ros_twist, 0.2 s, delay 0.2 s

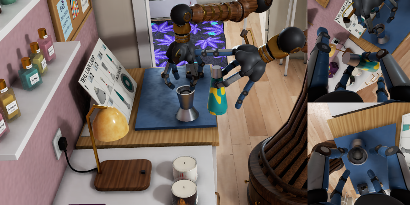R 637 112 178, 2 1 -100, 35 -94 0, 94, tips 0 -57 178, 57 0 179, 0 57 179, -57 0 178. L 555 331 287, 73 -38 -57, -46 -89 0, 37, tips 0 26 178, 123 0 175, 0 -30 178, -123 0 175. Base. Camera 887 1554 993, -7 -85 -53, -98 14 -10

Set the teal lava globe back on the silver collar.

right_twist: {linear: {x: 0.002, y: -0.164, z: 0.013}, angular: {x: 0.20, y: -0.44, z: 0.45}}
right_gripper: {position: 0.094}
right_thumb: {thumb_x: 0.000, thumb_y: 0.000, thumb_z: 0.000}
right_index: {index_x: 0.000, index_y: 0.000, index_z: 0.000}
right_middle: {middle_x: 0.000, middle_y: 0.000, middle_z: 0.000}
right_ring: {ring_x: 0.000, ring_y: 0.000, ring_z: 0.000}
left_twist: {linear: {x: 0.055, y: -0.162, z: 0.003}, angular: {x: 0.00, y: 0.00, z: 0.00}}
left_gripper: {position: 0.022}
left_thumb: {thumb_x: 0.000, thumb_y: 0.000, thumb_z: 0.000}
left_index: {index_x: 0.000, index_y: 0.000, index_z: 0.000}
left_middle: {middle_x: 0.000, middle_y: 0.000, middle_z: 0.000}
left_ring: {ring_x: 0.000, ring_y: 0.000, ring_z: 0.000}
cmd_vel: {linear: {x: 0.000, y: 0.000}, angular: {z: 0.00}}
